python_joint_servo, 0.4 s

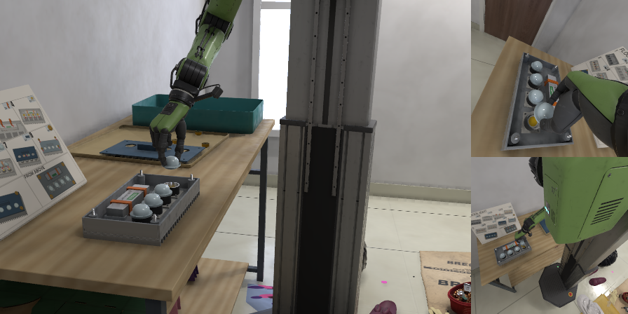R joints -40 31 114 -40 42, 270 -313 110, 0 0 -100, 97 -24 0, 19, tips 14 23 124, 15 68 125, 7 44 63, -10 42 56. Torso joints 921. Base. Camera 1296 248 461, -90 -34 -28, -36 93 2
arm.servo_j([-0.691, 0.547, 1.984, -0.700, 0.728])
arm.gripper.move(0.019)
arm.move_thumb(0.014, 0.023, 0.124)
arm.move_index(0.015, 0.068, 0.125)
arm.move_middle(0.007, 0.044, 0.063)
arm.move_ring(-0.010, 0.042, 0.056)
torso.move(0.921)
base.move(0.000, 0.000, 0.000)

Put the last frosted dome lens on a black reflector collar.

arm.servo_j([-0.658, 0.501, 1.899, -0.647, 0.686])
arm.gripper.move(0.004)
arm.move_thumb(0.016, 0.032, 0.123)
arm.move_index(0.016, 0.059, 0.123)
arm.move_ring(-0.010, 0.041, 0.057)
